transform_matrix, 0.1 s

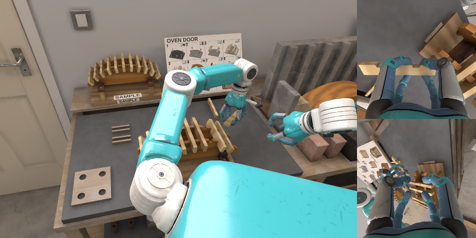R 389 4 1060, 50 39 -77, -76 62 -18, 36, tips 0 -25 123, 25 0 123, 0 25 123, -25 0 123. L 552 144 940, -15 5 -99, -88 -46 11, 33, tips 0 22 122, 23 0 122, 0 -25 122, -25 0 122. Base. Camera -212 160 1551, 74 20 -64, 28 -96 3
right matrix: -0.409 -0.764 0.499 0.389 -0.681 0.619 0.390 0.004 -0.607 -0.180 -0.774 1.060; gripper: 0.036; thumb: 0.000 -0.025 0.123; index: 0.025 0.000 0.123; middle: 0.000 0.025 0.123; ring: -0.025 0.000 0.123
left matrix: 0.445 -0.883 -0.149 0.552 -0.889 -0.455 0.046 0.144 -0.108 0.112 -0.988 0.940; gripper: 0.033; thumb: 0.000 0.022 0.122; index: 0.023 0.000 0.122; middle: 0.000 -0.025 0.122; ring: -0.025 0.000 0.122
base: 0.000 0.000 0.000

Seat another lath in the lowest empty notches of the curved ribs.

right matrix: -0.409 -0.764 0.499 0.390 -0.681 0.620 0.390 0.006 -0.607 -0.180 -0.774 1.058; index: 0.026 0.000 0.122
left matrix: 0.562 -0.816 -0.134 0.558 -0.824 -0.566 -0.013 0.139 -0.065 0.118 -0.991 0.950; gripper: 0.018; thumb: 0.000 -0.007 0.103; index: -0.017 0.000 0.092; middle: 0.000 0.015 0.093; ring: 0.016 0.000 0.093
